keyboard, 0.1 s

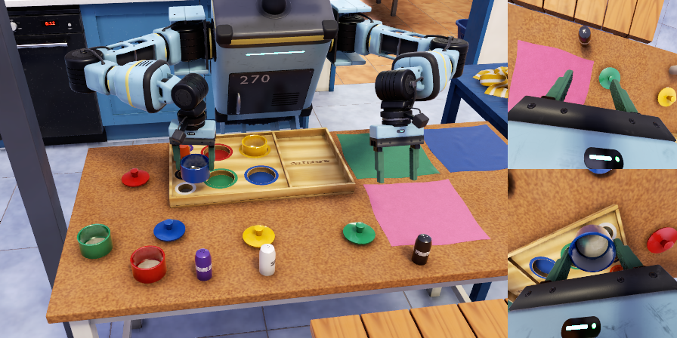R -152 732 1084, -1 100 -1, -100 -1 4, 75. L 333 674 952, 6 90 -42, -99 0 -15, 69. Base. Camera 838, 0 57 82, 100 0 0

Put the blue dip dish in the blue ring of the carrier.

R> d18 w7 q1 x5
